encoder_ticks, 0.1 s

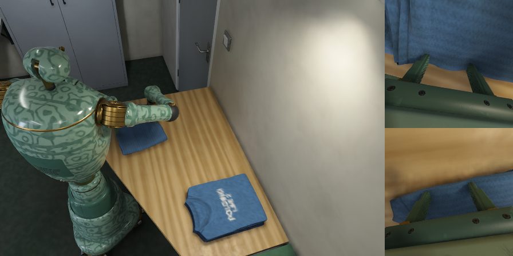R joints 55 42 -79 81 89 -85 121, 461 -272 24, -1 0 -100, -82 -57 0, 74. L joints 69 -3 -112 82 90 -81 63, 323 -67 22, -1 0 -100, -81 -59 0, 74. Torso joints 428. Base. Camera -693 -660 1381, 63 8 -77, 18 -98 5
2673,2524,1154,2972,3057,1083,3419,74,2830,2009,774,2977,3074,1131,2770,74,428,0,0,2048

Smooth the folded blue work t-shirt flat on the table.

2708,2549,1158,3028,3098,1028,3462,74,2880,2023,791,3039,3121,1094,2807,74,428,0,0,2048
